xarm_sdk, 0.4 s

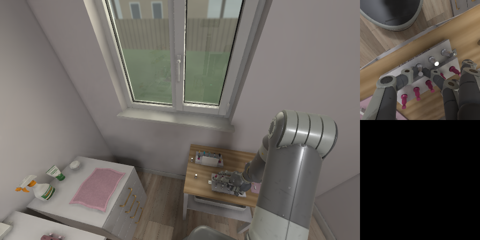R 470 -2 48, 7 21 -98, 34 92 22, 7, tips 0 -16 175, 30 108 170, 0 14 177, -30 97 176. Base. Camera 21 188 891, 74 28 -62, 35 -94 0
arm.set_servo_cartesian([470.2, -2.5, 48.1, 167.3, -0.2, 159.8])
arm.set_gripper_position(37)
arm.move_thumb(0.0, -15.8, 175.0)
arm.move_index(30.3, 107.9, 170.4)
arm.move_middle(0.0, 14.2, 177.1)
arm.move_ring(-30.3, 96.8, 175.9)
base.move(0.0, 0.0, 0.0)

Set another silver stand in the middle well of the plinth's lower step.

arm.set_servo_cartesian([470.6, 0.9, 40.9, 172.1, 0.0, 159.8])
arm.set_gripper_position(0)
arm.move_thumb(0.0, -4.8, 170.8)
arm.move_index(30.3, 108.5, 170.2)
arm.move_middle(0.0, -4.5, 169.2)
arm.move_ring(-30.3, 96.4, 176.1)
base.move(0.1, 0.0, 0.0)
